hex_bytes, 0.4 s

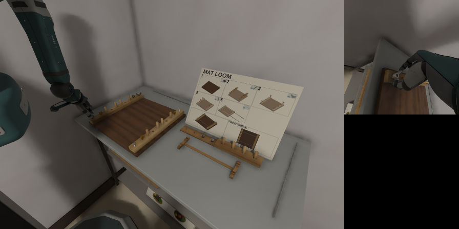R -451 454 687, 24 97 9, -37 0 93, 19, tips 15 23 124, 15 70 126, 7 44 66. Base. Camera 526, -2 57 82, 100 4 0

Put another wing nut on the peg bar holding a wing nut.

7CF80F7CA800800800F42800800800800800800800800800800800800
